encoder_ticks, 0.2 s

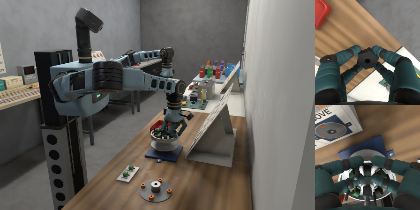R joints 111 33 -116 95 -74 75 -3, 492 -139 92, 0 0 -100, -52 -85 0, 11, tips 19 -13 109, 19 14 109, -19 13 109, -19 -13 109. L joints 139 81 -125 114 -78 99 151, 397 367 183, 0 0 -100, -49 87 0, 18, tips 18 15 129, 19 -20 131, -19 -14 129, -19 20 131. Torso joints 643. Base. Camera 570 -1043 517, -15 94 -30, 99 16 0
3306,2429,724,3131,1207,2897,2016,11,19,-13,109,19,14,109,-19,13,109,-19,-13,109,3624,2966,622,3346,1159,3170,3768,18,18,15,129,19,-20,131,-19,-14,129,-19,20,131,643,0,0,2048

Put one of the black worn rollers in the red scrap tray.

3307,2429,724,3131,1208,2897,2016,1,19,-8,109,19,9,109,-19,8,109,-19,-8,109,3624,2966,622,3346,1159,3170,3768,3,18,14,128,20,-13,129,-18,-13,128,-18,12,128,643,0,0,2048
